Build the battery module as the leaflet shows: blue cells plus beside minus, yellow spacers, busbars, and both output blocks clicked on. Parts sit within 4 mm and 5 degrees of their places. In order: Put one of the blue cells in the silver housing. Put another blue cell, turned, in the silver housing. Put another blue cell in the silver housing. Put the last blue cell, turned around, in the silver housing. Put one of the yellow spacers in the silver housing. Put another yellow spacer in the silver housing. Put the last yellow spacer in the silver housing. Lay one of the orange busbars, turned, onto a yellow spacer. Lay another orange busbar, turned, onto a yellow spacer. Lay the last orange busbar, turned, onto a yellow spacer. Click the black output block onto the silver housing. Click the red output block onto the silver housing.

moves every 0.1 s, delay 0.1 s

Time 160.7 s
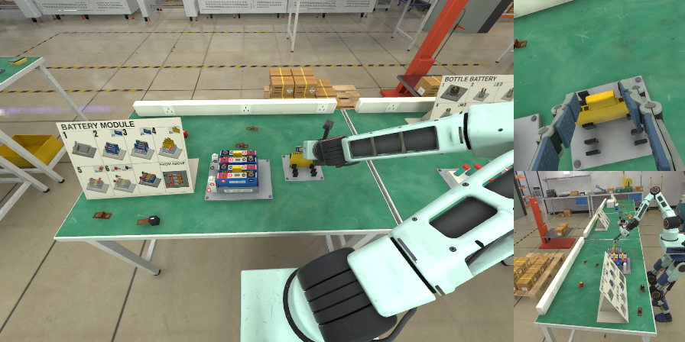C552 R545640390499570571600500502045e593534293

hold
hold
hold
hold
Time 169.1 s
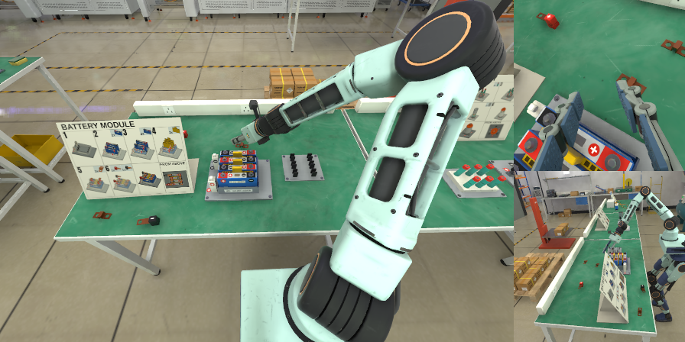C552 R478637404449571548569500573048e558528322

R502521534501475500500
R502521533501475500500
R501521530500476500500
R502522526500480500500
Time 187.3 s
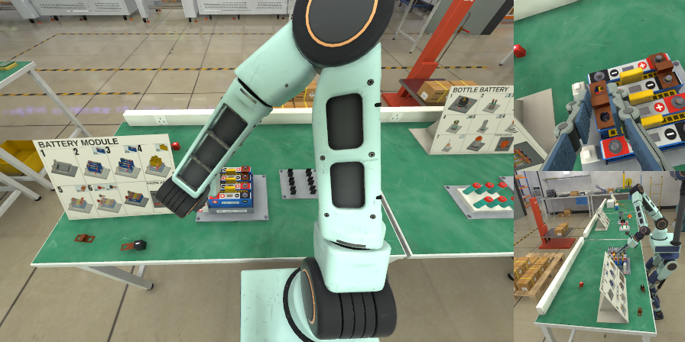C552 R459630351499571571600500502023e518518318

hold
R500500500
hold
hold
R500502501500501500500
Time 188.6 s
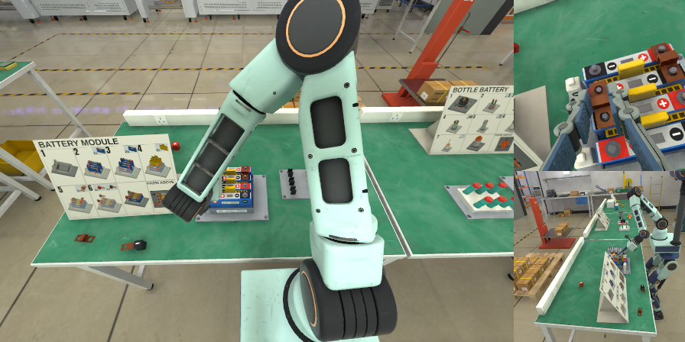C552 R459637352499571571600500501023e515522323

R500503500
hold
hold
R500500500
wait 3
R500500500500500500510
R500501500500500500508
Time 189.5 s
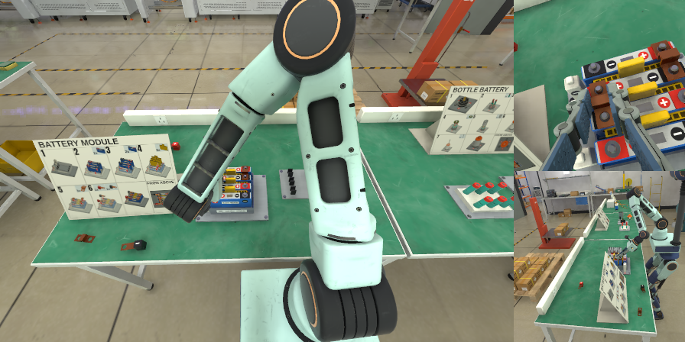C552 R459638352499571571600500501023e514523323

hold
hold
hold
R500499500
R500497500
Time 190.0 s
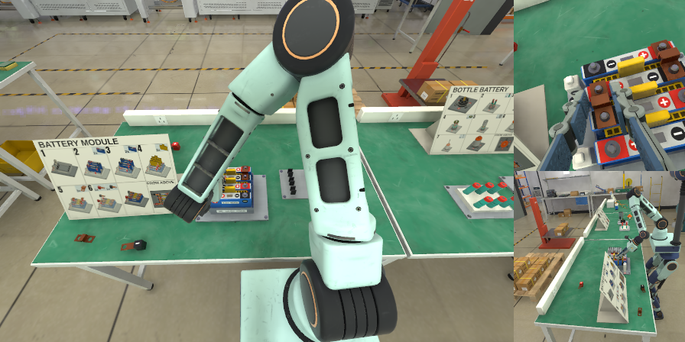C552 R459638352499571571600500501031e514523323

R500495500
R500492500
R500487500
R500484499
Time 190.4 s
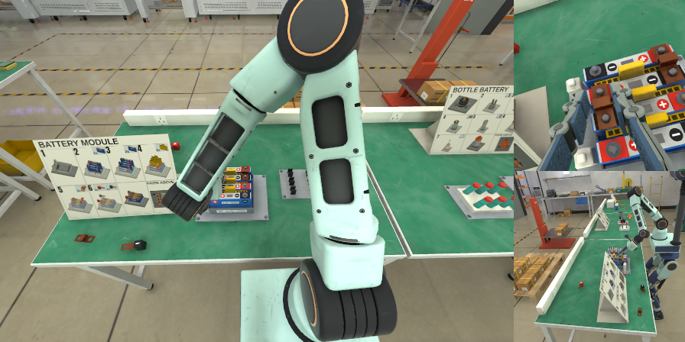C552 R459634352499571571600500501031e516520320

R500483499
R500484500
R500488500
R500493501
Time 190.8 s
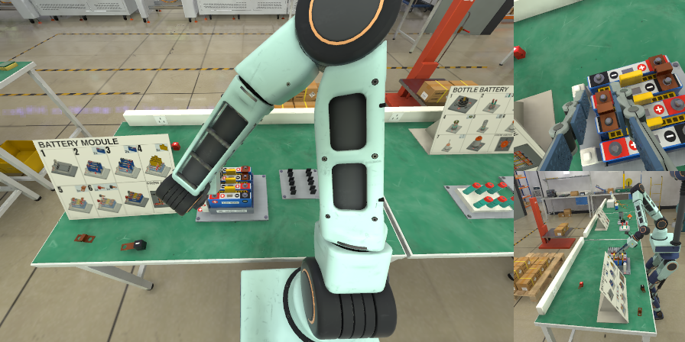C552 R459627351499571571600500501031e519515315

R500497501
hold
hold
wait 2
B497504500
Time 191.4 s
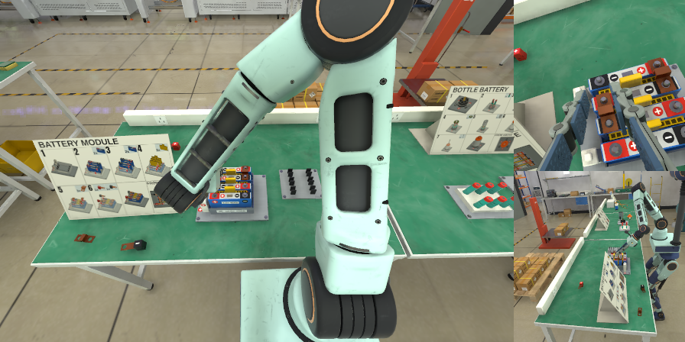C552 R459627352499571571600500501031e520514314

B492509500
B486514500
B482519500
B478524500
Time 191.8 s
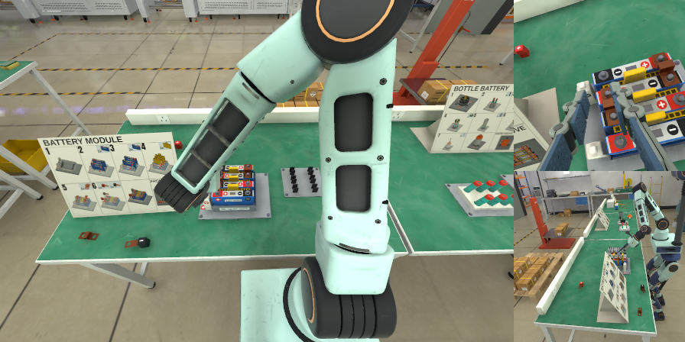C552 R459627351499571571600500501031e518514313

B475528500
B472531499
B470533499
B468534500
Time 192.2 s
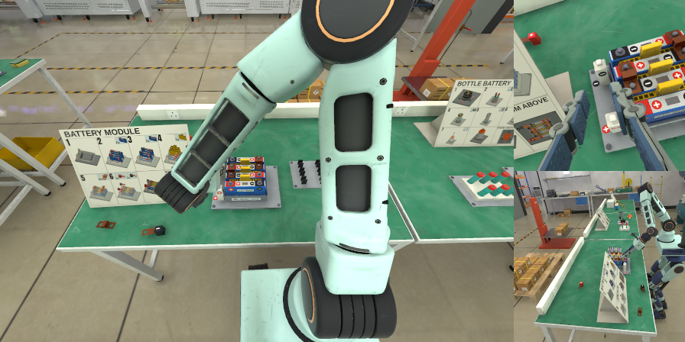C552 R459627352499571571600500501031e520514314

B467536500
B466537500
B467536499
B468534499
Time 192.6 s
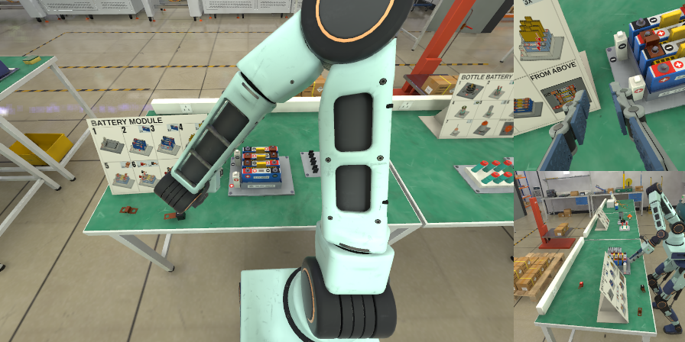C552 R459627352499571571600500501031e520514314

B470532500
B472530500
B476527500
B479523500
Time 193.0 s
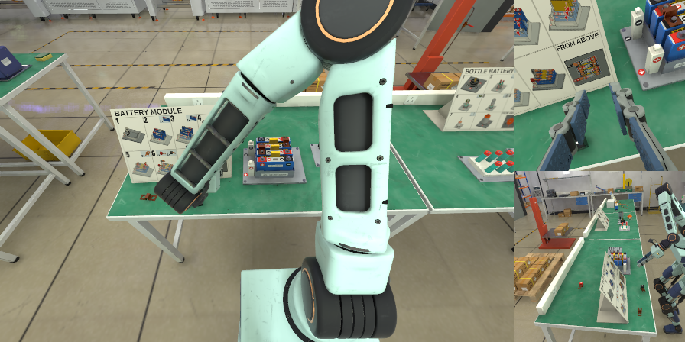C552 R459627352499571571600500501031e518514313

B483519500
B487514500
B492509500
hold
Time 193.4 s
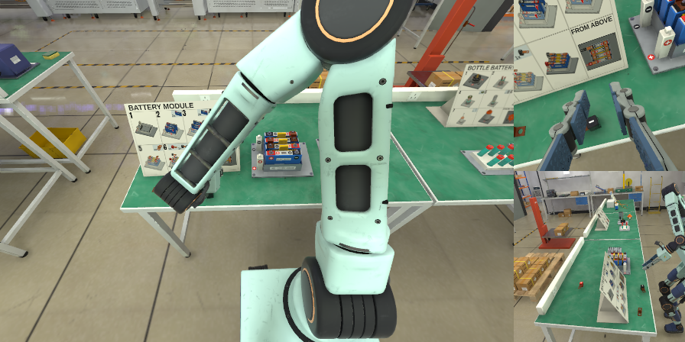C552 R459627352500571571600500501031e519514314

hold
hold
hold
hold
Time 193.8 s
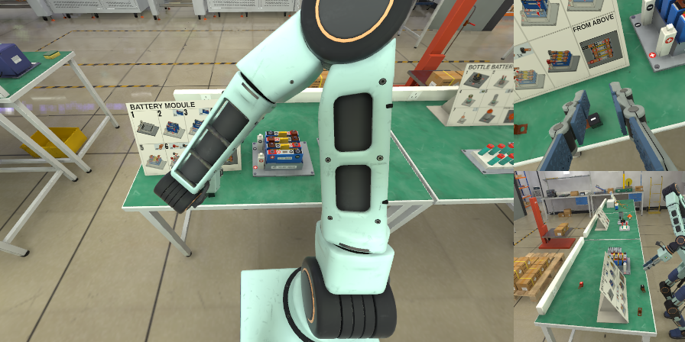C552 R459627352499571571600500501031e520514314

R496502501501497500517
R491504502502493500500
R482507504504488500500
R475509506505483501500
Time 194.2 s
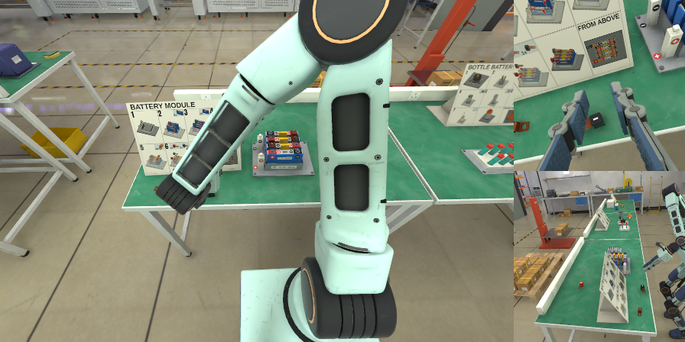C552 R456628352494569572600500508042e518516316

R468512508506478502500
R465513508507475502500
R462515508507474503500
R462515508506474503500e509527528
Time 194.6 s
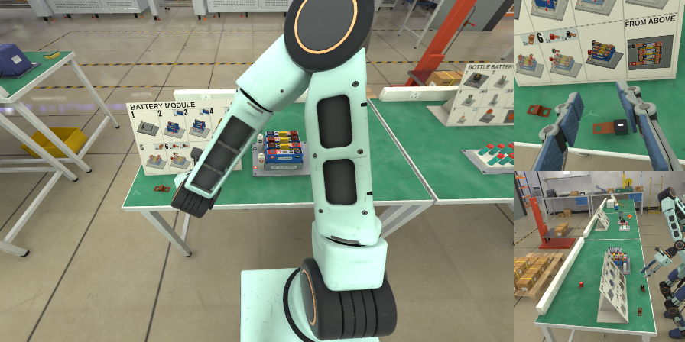C552 R442633355469562572592500540048e517524325

R463515507504473503500e515526526
R464515507501473501500
R465514507498474498500
R464515507496474496500
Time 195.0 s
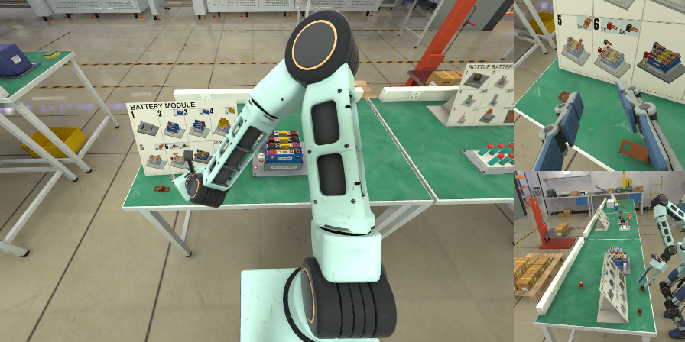C552 R428639358444558560573500568048e521532332

R465515508495474493500
R465515507495474491500
R466514506496475491500
R468514506496476491500
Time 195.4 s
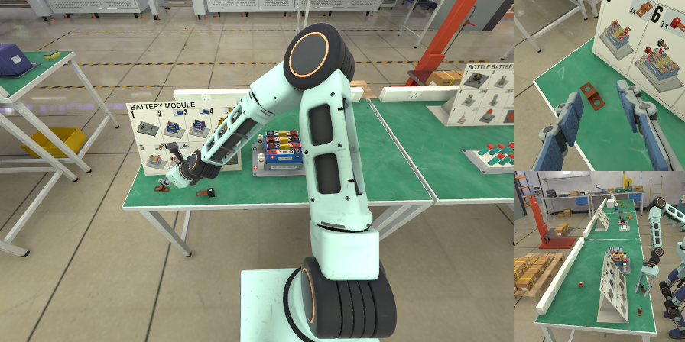C552 R410647361433568528537499593048e516536335

R473515505497480492500
R479514504499485494500
R487512503500491497500
R494509501500495499500
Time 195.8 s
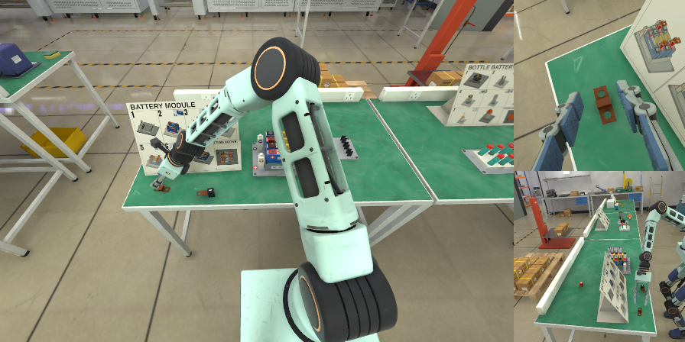C552 R400653363435576507511500599048e505541336

hold
R500501500
hold
hold
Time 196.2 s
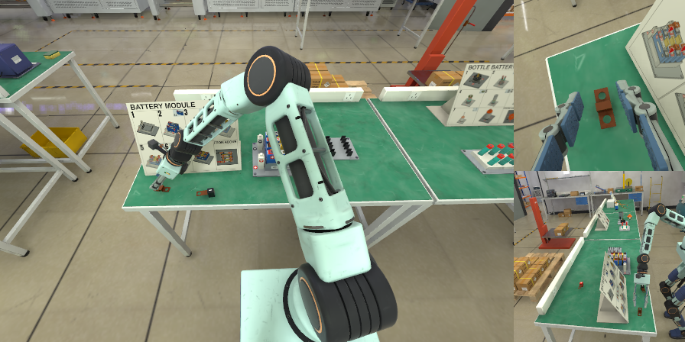C552 R399655363436576505508500600048e504542336

R500503500
R500506500
R499511500500501499500
R499514500
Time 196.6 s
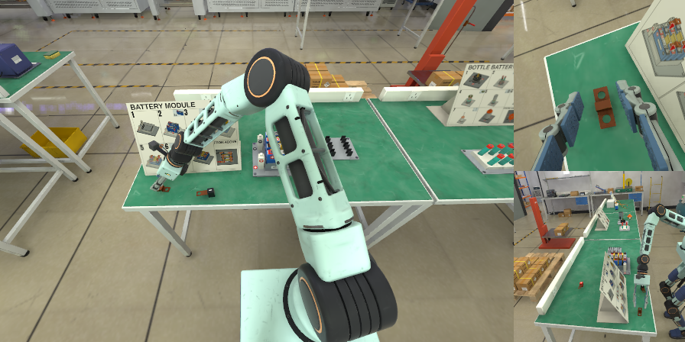C552 R399658363436577505509500600048e503544337

R499516499
R500516499
R500512499
R500507500
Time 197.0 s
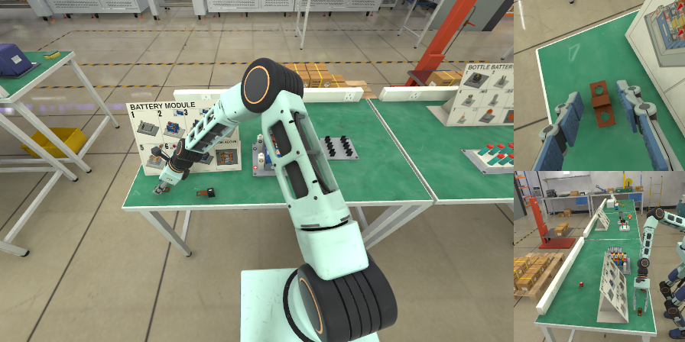C552 R399664363436577505509500600048e502548339

R500503500
hold
hold
R500500500501501500465
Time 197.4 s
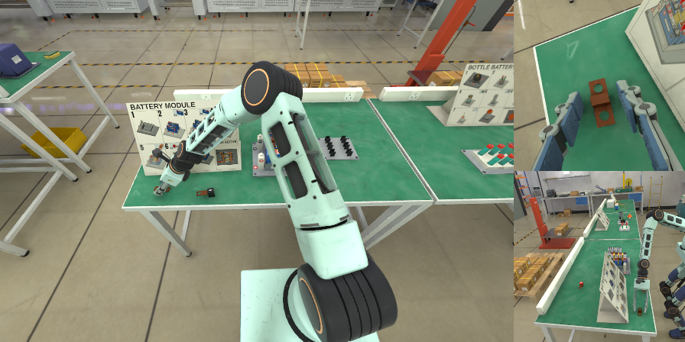C552 R399665363436577505509500600048e502549339

hold
R499500500500500500500
hold
hold
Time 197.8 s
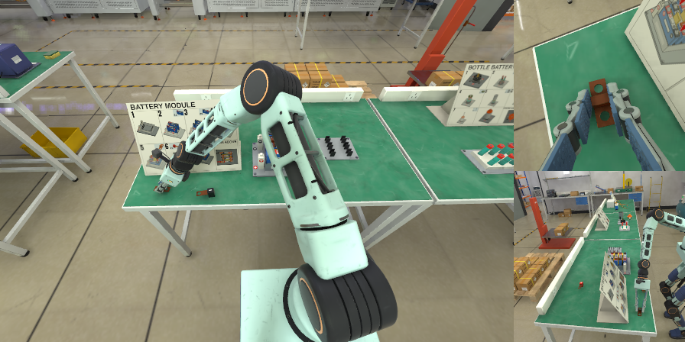C552 R399665363436577506509500600024e502549339

hold
hold
hold
R501496500
R503490500
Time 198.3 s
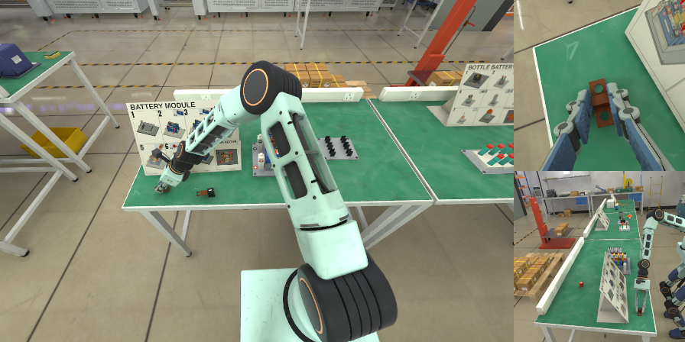C552 R399665363436577506509500600023e502549339

R510483502500503500500
R518480505500506500500
R531480508500509500500
R543481511499512500500
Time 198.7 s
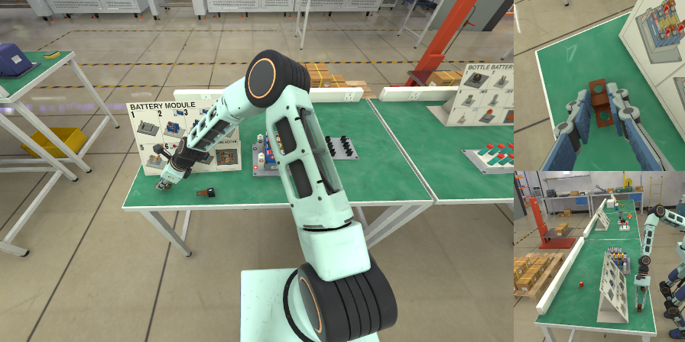C552 R404658364437577510515499599023e509540336

R552483513499515500500
R556485514500517500500
R557486514500517500500
R557486514500517500500e531478482
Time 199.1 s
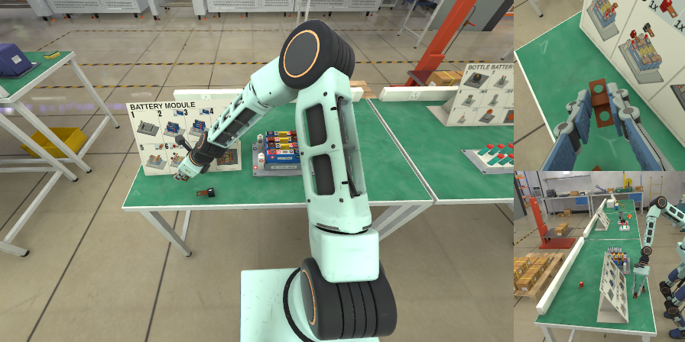C552 R427650370441577525538500592023e526530331

R555487514499516500500
R555487514499516499500
R556486515500517499500
R558486514500518500500
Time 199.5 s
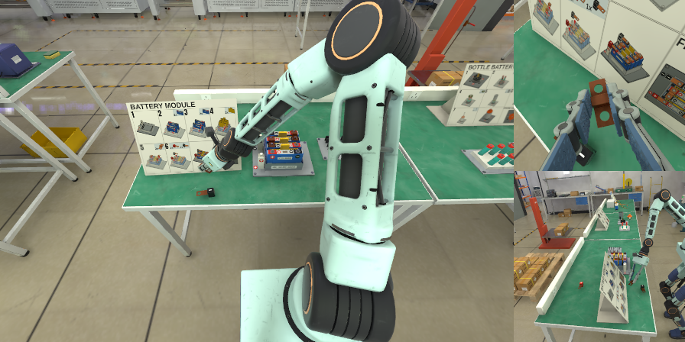C552 R451644376449577538560500580023e537521322

R557486514500517500500
R557486514500517500500
R556486514500517500500
R556486514500517500500
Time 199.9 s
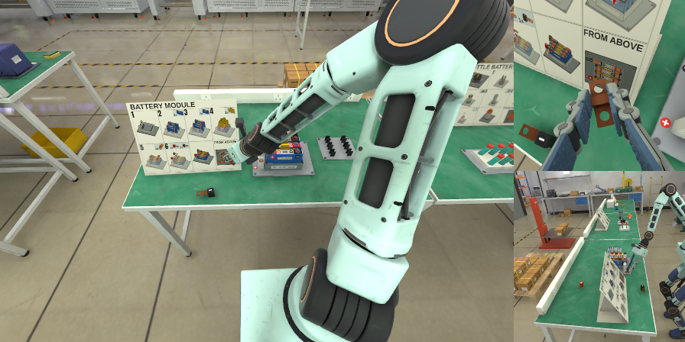C552 R477638381460577550579500562023e547514311

R557486514500517499500
R556486513500517499500
R557486513500517500500
R557486514500517500500
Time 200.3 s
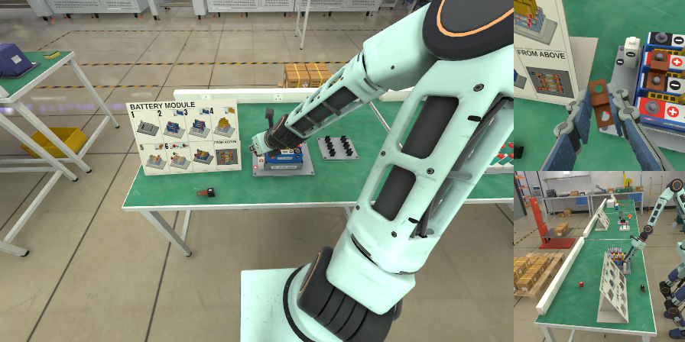C552 R501632387475577559592500540023e550509300

R557486514500517500500
R555486513500517499500
R551490511500515499500
R544496510501513499500
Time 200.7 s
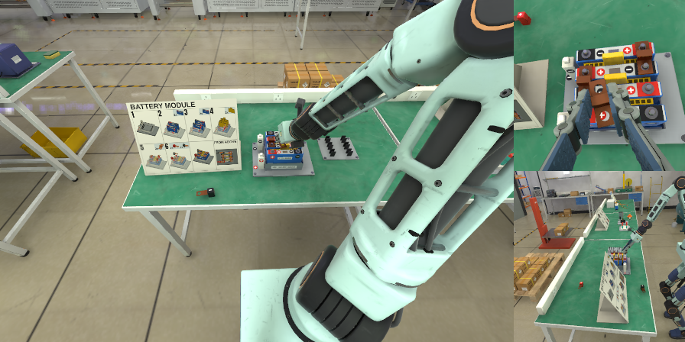C552 R525626393490577563599500516023e547505294

R532504508501510499500
R520510505500506500500e501504510
R509511502500503500500e502505510
R503509500e505505507
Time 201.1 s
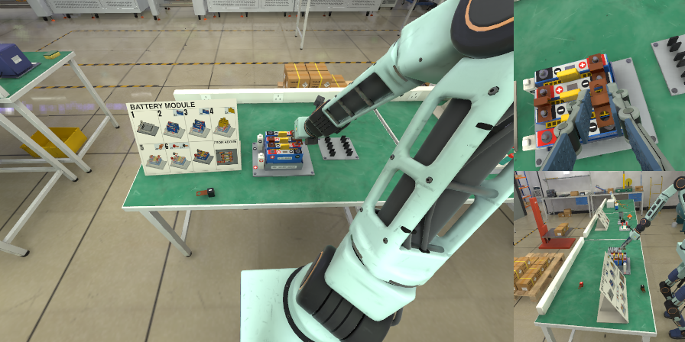C552 R538629396498577564600500503023e549507297

R500505499e503503504
Re501501502
hold
R500500500
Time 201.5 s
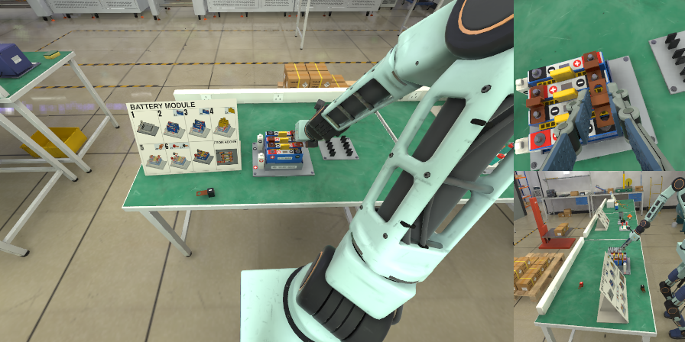C552 R538630396498577564600500503023e550508298

R500501500
R499502499
R498504497
R497507496500501499500
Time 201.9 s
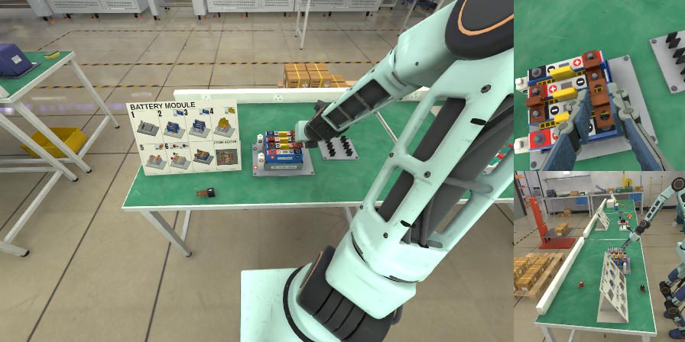C552 R538631395498577564600500503023e550508298

R497509496
R498510497
R500510499
R500509500
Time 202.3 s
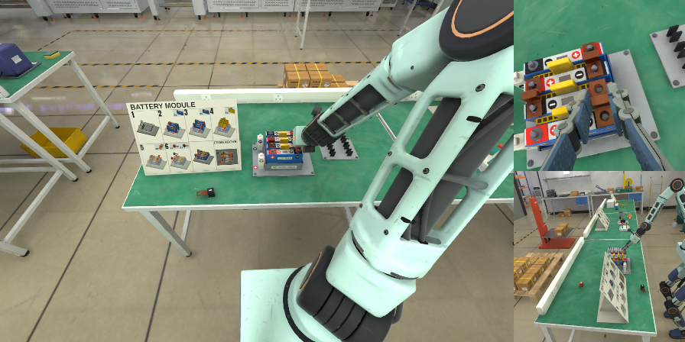C552 R537636394499577564600499502023e552510301

R500508500
R500506500
R500504500
R500503500
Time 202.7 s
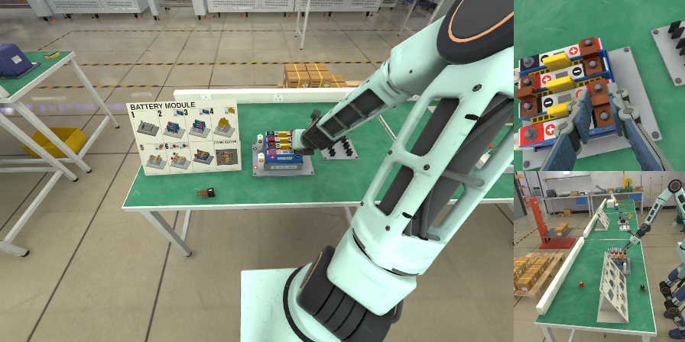C552 R537638394499577564600499502023e553511303

hold
hold
R500500500
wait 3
R500501500500500500510
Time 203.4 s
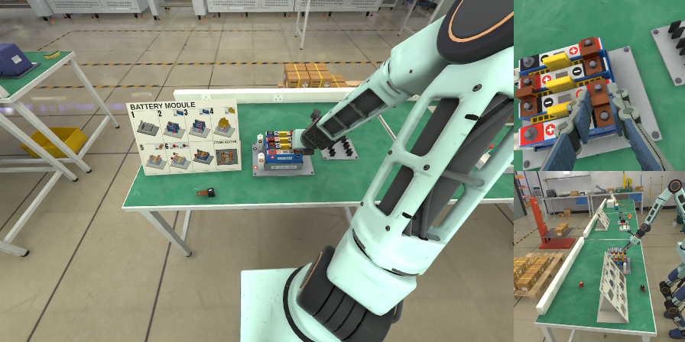C552 R537638394499577564600499502023e553511303

R500502500500500500508
R500503500
hold
hold
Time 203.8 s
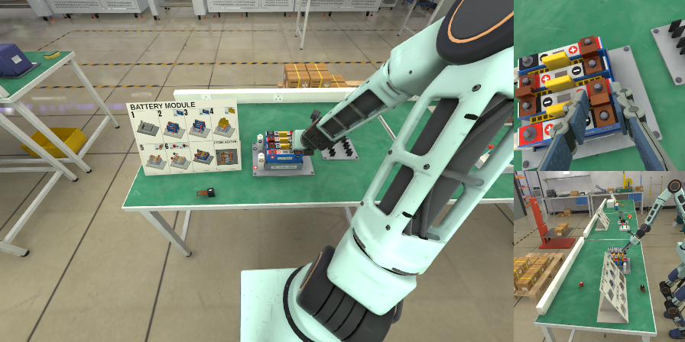C552 R537639394499577564600499502031e554512303

R500498500
R500496500
R500493500
R500489500
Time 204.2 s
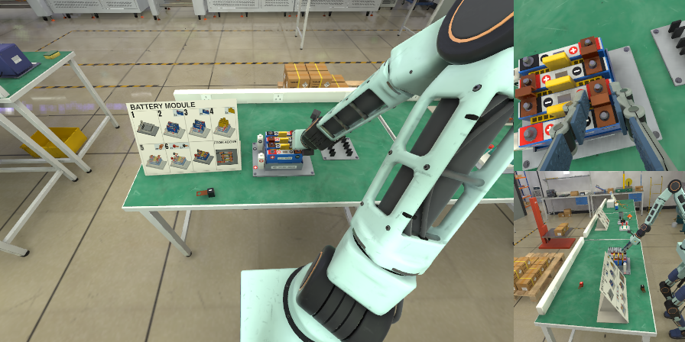C552 R537637394499577564600499502031e553511302

R497483499500501500500
R492481497500503500500
R484484494500507500500
R476491491501511501500
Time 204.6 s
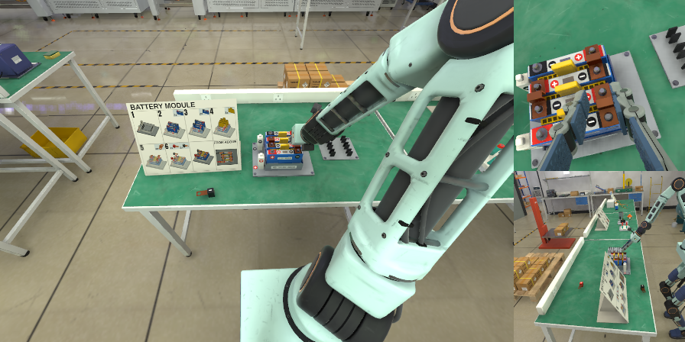C552 R535631394501577564600499500031e547507298

R467500487501514501500
R463507485501517500519
R460510483501518499500
R460511482501518500500
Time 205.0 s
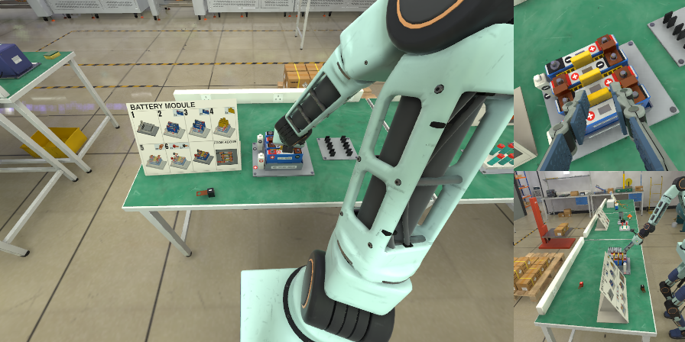C552 R522630389513576564598500480034e533505298

R460511483501518500500
R459512483500518500500
R458512483500518500500
R459511482501518500500
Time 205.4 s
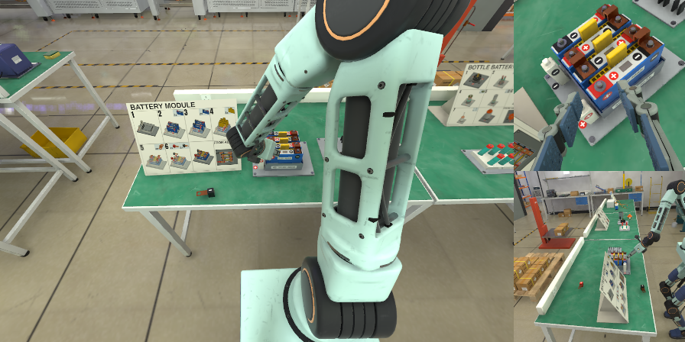C552 R503635380533575558587500451050e518512311

R459511482501518500500
R459510483501518499500
R460511483501518499500
R459511482501518500500
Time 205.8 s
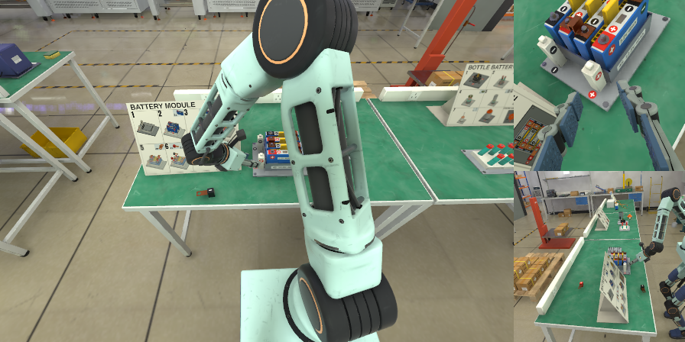C552 R485640373548573548570500429050e502523320

R459511483500518500500
R460510483500517500500
R460511483501517499500
R460511483501517499500
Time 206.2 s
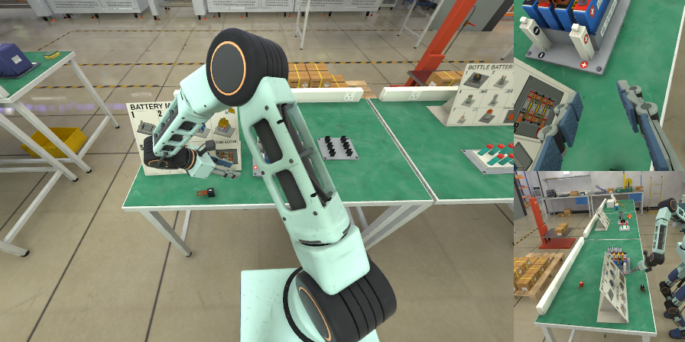C552 R467644365560572533548500412050e486537324

R461512484501517499500
R464513485501516500500
R470515487500513500500
R479514491500509500500
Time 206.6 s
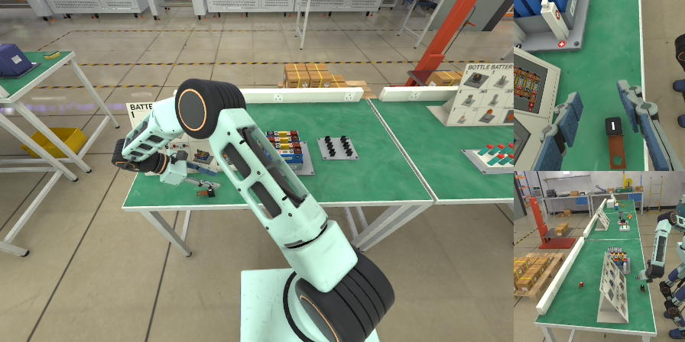C552 R450650358568571518525500403050e472554324

R489511495501505500500
R495508498
hold
hold
